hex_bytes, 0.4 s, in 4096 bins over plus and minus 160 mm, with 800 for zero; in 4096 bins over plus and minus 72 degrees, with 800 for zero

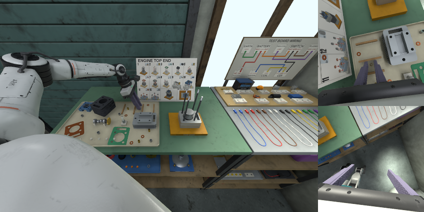R 438 208 25, 0 100 0, 83 0 -56, 128. L -132 473 525, 31 95 -2, -7 0 -100, 22. Base. Head 34 42. Camera 507, 0 67 74, 100 0 0

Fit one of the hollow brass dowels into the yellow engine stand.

8008008008008008000007EE801839800800800FF5800800800800800
